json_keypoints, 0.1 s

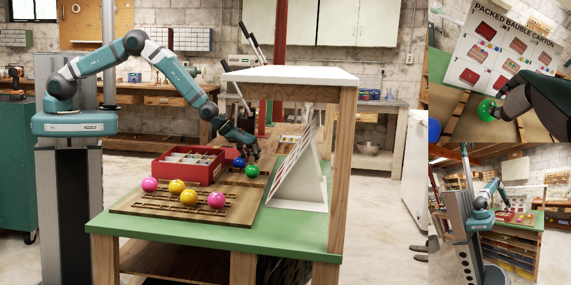R 309 682 927, -15 32 -94, 67 73 14, 12, tips 15 27 124, 16 65 125, 6 43 73. Base. Camera 1797 217 1308, -96 21 -20, 21 98 3
{"arm": {"points": [327.5, 643.9, 1039.4, 298.4, 670.7, 925.0, 319.8, 693.8, 929.3], "thumb": [15.0, 27.3, 124.2], "index": [15.7, 64.8, 125.0], "middle": [6.5, 43.4, 73.4]}, "base": [0.0, 0.0, 0.000]}

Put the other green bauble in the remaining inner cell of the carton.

{"arm": {"points": [323.5, 651.1, 1043.2, 298.7, 672.2, 926.8, 316.6, 694.3, 930.5], "thumb": [15.4, 29.1, 124.3], "index": [15.8, 64.4, 124.9], "middle": [6.4, 44.0, 73.8]}}
